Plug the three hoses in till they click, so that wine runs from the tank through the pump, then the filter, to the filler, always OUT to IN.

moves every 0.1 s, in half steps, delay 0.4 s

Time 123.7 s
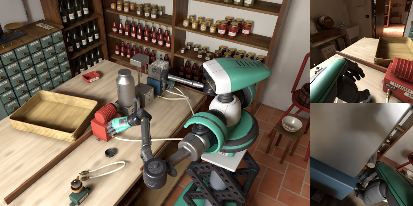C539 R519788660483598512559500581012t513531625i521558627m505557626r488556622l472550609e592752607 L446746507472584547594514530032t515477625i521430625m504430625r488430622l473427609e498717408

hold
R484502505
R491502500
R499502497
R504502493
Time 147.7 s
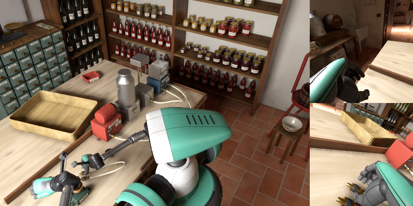C539 R403793473472596499464490593031t515524624i521570625m504570626r488571621l472572609e498741495 L380746416474584548595514527032t515477625i521430625m504430625r488430622l473427609e430716315

R500512500
R500512500
R501512498
R502516501
R500500500
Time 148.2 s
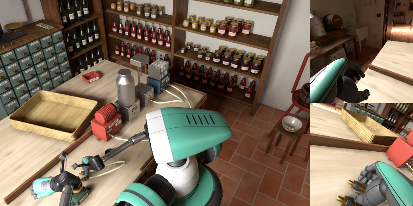C539 R403796473472596499464490593031t515524624i521570625m504570626r488571621l472572609e498742495 L380746416474584548595514527032t515477625i521430625m504430625r488430622l473427609e430716315

hold
Rm500500499r499499500
R500500500
hold
hold
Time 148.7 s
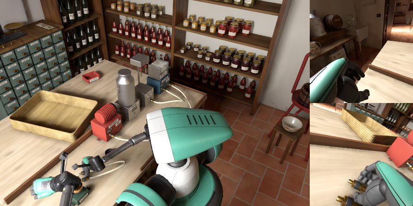C539 R403796473472596499464490593031t515524624i521570625m504570626r488571621l472572609e498742494 L381746416474584548595514527032t515477625i521430625m504430625r488430622l473427609e430716315

R502506501r501500500
R502510501t500502500i500498500m500498500r501498500l500497500
R502512501498500499500t500504500i500496500m500496500r500496500l500495500
Ri500496500l500495500
Rt499504500i500496500m500496500l500495500
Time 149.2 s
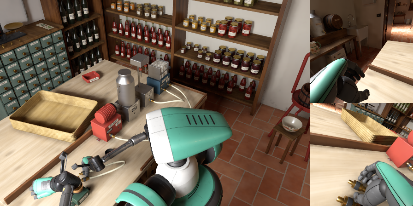C539 R403797473472596499464490593031t515524624i521570625m504570625r487570621l472572609e498742494 L380746416474584548595514527032t515477625i521430625m504430625r488430622l473427609e430716315

Rt499504500i500496500m500496500r500496500l500494500
Ri500496500r500496500l500494500
Rt499505500i500496500m500496501l500494500
Rt499505500i500495500m500496501l500494500
Rt499500500i500501500m500496500r500495500l500494500
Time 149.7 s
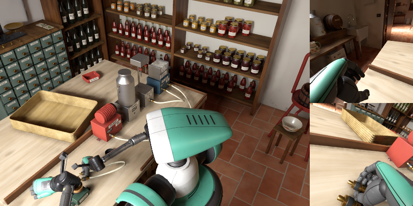C539 R403797473472596499464490593023t515527624i521565625m504565625r487569621l472566609e498742494 L380746416474584548595514527032t515477625i521430625m504430625r488430622l473427609e430716315

Ri500501500m500495500r500496500l500494500
Rm500495500r500496500
Rt500504499i500498500m499500500r500494500l500502500
R502512496t501513497i500493498m500499499r500492500
Rt502522493i500489496m500497498r500494501
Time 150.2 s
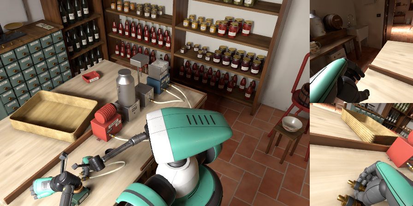C539 R403796473472596499464490593018t516529625i521563626m504561625r488565621l472556610e498742494 L381746416474584548595514527032t515477625i521430625m504430625r488430622l473427609e430716315

R502510496t502526491i499487495m501494497
R503500495t502524491i499486495m500493497r500495500
R503486495i499485495m500492497
R501468498t502523491i499486495m500493497r500496499
R499452502t501517495i499489497m501495498l500499500
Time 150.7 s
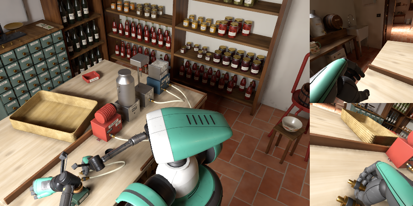C539 R403796474472596500464490593014t516532624i521563625m504560625r488561623l472557610e498742494 L381746416474584548595514527032t515477625i521430625m504430625r488430622l473427609e430716315

R502454501
R501464498r500496499e496482507
R500480500t501520493i500487496m500494498e497486505
Rt502523492i500486496m500493498
Rt502525490i499485495m500492497
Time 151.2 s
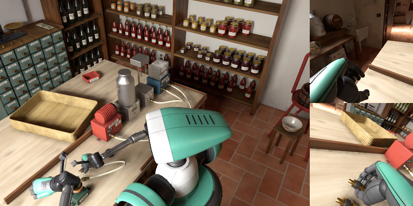C539 R403790473472596499464491593014t516532624i521563626m504560625r487558623l472557610e498741495 L380746416474584548595514527032t515477625i521430625m504430625r488430622l473427609e430716315

Rl500499500
Ri499484495
hold
R503496499
R508474502495500506500
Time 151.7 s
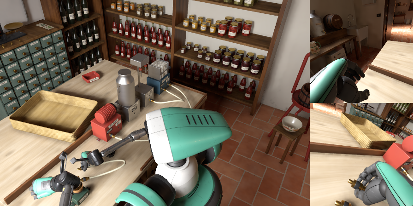C539 R403787473472596498464491593014t516532624i521562626m503559626r487557623l472556610e498738497 L380746416474584548595514527032t515477625i521430625m504430625r488430622l473427609e430717315

R518448504488500514500
R530420511484500523500
R539406515482500527500e556484559
R543398521481500529500e563480558
R546400525482502527500e563480553
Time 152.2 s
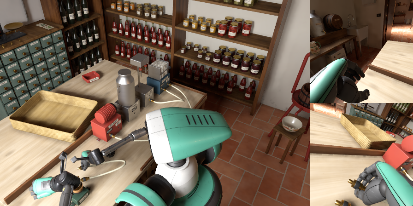C539 R404784473469595496464492593013t516532624i522562626m503559626r487557623l472556610e499738497 L380746416474584548595514527032t515477625i521430625m504430625r488430622l473427609e430717315

R548404530486504524500e566484548
R551408536488504523500e566484543
R553408542491504522500e569480541
R553414546492506521500e569480536
R553414546493506519500e571478533
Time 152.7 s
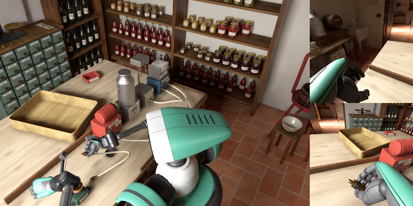C539 R414758478446583483467498594013t516532624i522562626m503559626r487557623l472555610e515734513 L380746416474584548595514527032t515477625i521430625m504430625r488430622l473427609e430717315

R555414547495506520500e572476526
R558420551495508520500e578476523
R560430559494508517500e584478519
R563444567496510513500e590478516
R567460573498512508500e596478509
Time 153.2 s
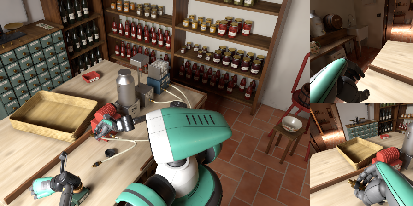C539 R427735489431570480471499596013t516532624i522562626m503559626r487557623l472555610e533729522 L380746416474584548595514527032t515477625i521430625m504430625r488430622l473427609e430716315

R568476578498514504500e602476501
R568490583498514499500
R569502586499514497500
R568506585500514496500
R568506585500516496500
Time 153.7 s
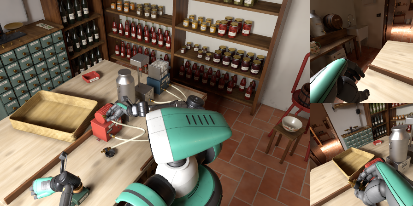C539 R441723504423561484479499598013t516532624i522562626m503559626r487557623l472555610e551724525 L380746416474584548595514527032t515477625i521430625m504430625r488430622l473427609e430717315

R568506585501516494500
R568512585501516494500
R566518584500516491500
R562530582500518487500
R558540578498520481500
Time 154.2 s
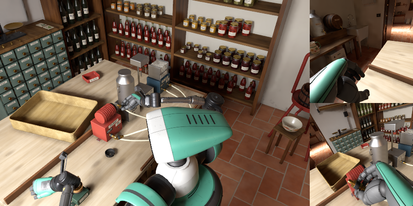C539 R460723527423563495493500600013t516532624i522562626m503559626r487557623l472555610e580716520 L380746416474584548595514527032t515477625i521430625m504430625r488430622l473427609e430716315

R552556570497522479500
R548566566495522475500
R545574562494524471500
R542576559495522469500
R538580554495524469500
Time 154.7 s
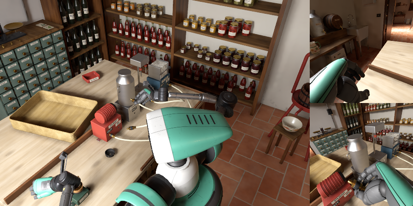C539 R474731546430571505507500600013t516532624i522562626m503559626r487557623l472555610e590711514 L380746416474584548595514527032t515477625i521430625m504430625r488430622l473427609e431716315

R532580553495524469500
R521578548497524470500
R510576543500524469500
R497574534502524470500e431546526
R489572528503524472500
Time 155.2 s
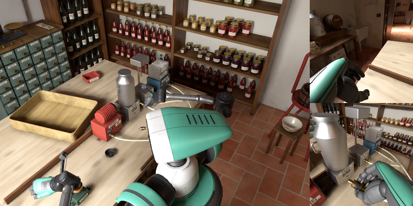C539 R486750561451586513527501596013t516532624i522562626m503559626r487557623l472555610e588713515 L380746416474584548595514527032t515477625i521430625m504430625r488430622l473427609e430716315

R482570527504524473500
R480572528503524472500
R472572529503520477500
R467570531502514483500
R465562530503508490500
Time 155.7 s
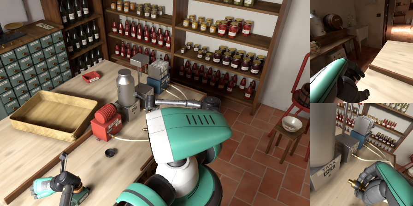C539 R488770571477595520545492589013t516532624i522562626m503559626r487557623l472555610e574724521 L380746416474584548595514527032t515477625i521430625m504430625r488430622l473427609e430717315

R466550528
R478528518
hold
hold
hold
